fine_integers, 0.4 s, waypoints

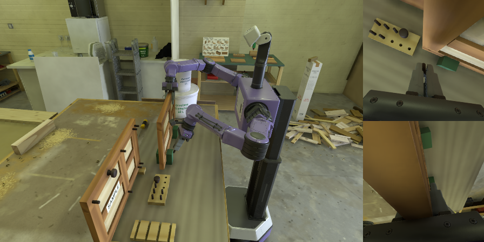R 554 13 284, 0 38 -92, -100 0 0, 28. L 475 322 179, 41 15 -90, 23 -97 -6, 9. Base. Camera 358 1207 866, 9 -86 -51, -99 -10 0
55380,1272,28389,-20088,20046,3972,2839,47528,32239,17922,-29390,-3306,-6658,855,0,0,0

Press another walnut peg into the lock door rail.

55693,1338,27176,-20028,20047,4089,1823,48645,22296,15693,-28603,-5222,-11255,0,-3,-1,-1
